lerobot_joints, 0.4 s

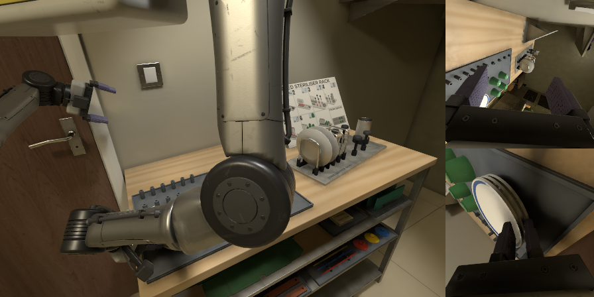R joints -20 11 -83 84 -58 -94 31, 20 -27 52, 63 -31 -72, -64 32 -70, 18. L joints -33 0 25 136 69 -72 21, 276 248 309, 65 -61 -45, 24 -39 89, 94. Torso joints 621. Base. Camera -296 -303 474, 86 25 -45, 25 -97 -6
{"right_j1.pos": -19.6, "right_j2.pos": 10.8, "right_j3.pos": -83.1, "right_j4.pos": 83.8, "right_j5.pos": -58.4, "right_j6.pos": -93.6, "right_j7.pos": 31.0, "right_grip.pos": 19, "left_j1.pos": -33.1, "left_j2.pos": 0.0, "left_j3.pos": 25.4, "left_j4.pos": 136.3, "left_j5.pos": 69.0, "left_j6.pos": -72.5, "left_j7.pos": 21.1, "left_grip.pos": 100, "t1.pos": 621.0, "forward.pos": 0.0, "left.pos": 0.0, "turn_left.pos": 0.0}

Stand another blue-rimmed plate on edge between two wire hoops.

{"right_j1.pos": -19.6, "right_j2.pos": 10.8, "right_j3.pos": -83.1, "right_j4.pos": 83.8, "right_j5.pos": -58.4, "right_j6.pos": -93.5, "right_j7.pos": 31.0, "right_grip.pos": 0, "left_j1.pos": -33.0, "left_j2.pos": 0.0, "left_j3.pos": 25.3, "left_j4.pos": 136.3, "left_j5.pos": 68.9, "left_j6.pos": -72.5, "left_j7.pos": 21.1, "left_grip.pos": 100, "t1.pos": 621.0, "forward.pos": 0.1, "left.pos": -0.2, "turn_left.pos": 0.0}
